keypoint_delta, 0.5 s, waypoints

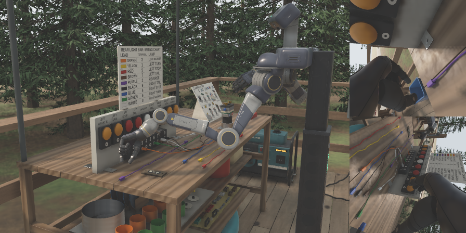R 413 264 2156, -63 71 33, -46 1 -89, 96, tips 15 -12 123, 21 106 124, 4 106 125, -13 107 122, -28 104 102. L -206 470 1362, -23 81 -54, 92 0 -39, 13, tips 15 -27 125, 15 -66 126, 7 -44 74, -10 -40 66, -22 -39 60. Base. Camera 556, 0 20 98, 100 0 0

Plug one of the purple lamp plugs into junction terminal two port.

R504504509500500498500498498t500500500i500500500r500500500 L504497509499498498499498498t500499500i500500500m500500500r500501500l501500499 B500521500
